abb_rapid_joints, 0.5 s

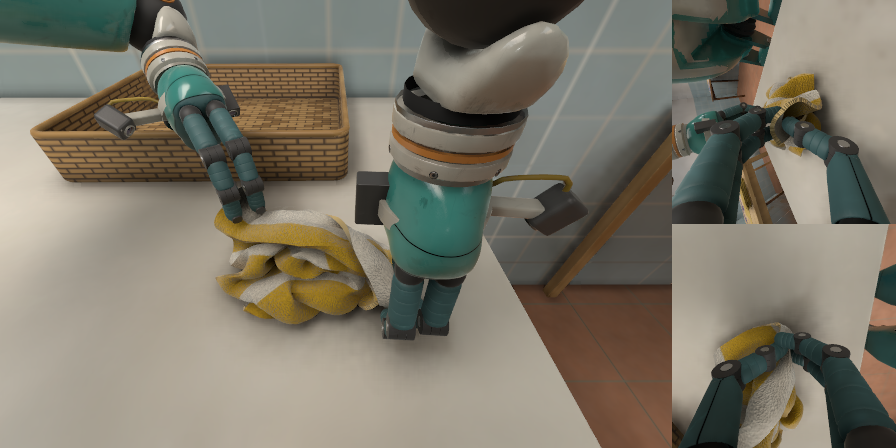R joints 78 40 -84 117 71 -80 -82, 333 -59 23, 2 -1 -100, -100 6 -2, 0, tips 0 -5 142, 12 -2 141, -12 10 145. L joints 71 35 -68 56 -54 99 66, 414 92 70, -67 -46 -58, 48 33 -81, 0, tips 0 6 142, 12 -8 145, -12 -10 145. Torso joints 483. Base. Head 0 42. Camera 192 0 246, 74 0 -67, 0 -100 0
T_ROB_R: MoveAbsJ [77.9,40.0,-83.7,116.7,70.9,-80.2,-82.0], vmax, fine, tool0;
T_ROB_R: g_MoveTo 0.0;
T_ROB_R: Set_thumb [0.0,-4.6,141.8];
T_ROB_R: Set_index [11.5,-1.7,140.6];
T_ROB_R: Set_middle [-11.5,9.5,145.1];
T_ROB_L: MoveAbsJ [71.0,35.4,-67.7,56.1,-54.0,98.8,66.4], vmax, fine, tool0;
T_ROB_L: g_MoveTo 0.0;
T_ROB_L: Set_thumb [0.0,6.4,142.0];
T_ROB_L: Set_index [11.5,-8.0,144.7];
T_ROB_L: Set_middle [-11.5,-10.0,145.2];
Set_torso [483.3];
Set_base [0.0,0.0,0.0];
Set_head [0.0,41.9];

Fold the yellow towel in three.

T_ROB_R: MoveAbsJ [83.1,42.6,-78.6,119.7,79.4,-84.2,-82.0], vmax, fine, tool0;
T_ROB_R: Set_thumb [0.0,11.8,132.2];
T_ROB_R: Set_index [11.5,-6.5,137.9];
T_ROB_R: Set_middle [-11.5,-8.7,136.9];
T_ROB_L: MoveAbsJ [71.9,42.1,-65.4,68.4,-54.0,94.6,70.5], vmax, fine, tool0;
T_ROB_L: Set_thumb [0.0,-10.4,132.9];
T_ROB_L: Set_index [11.5,7.0,137.5];
T_ROB_L: Set_middle [-11.5,7.0,137.1];
Set_base [0.1,0.0,0.0];
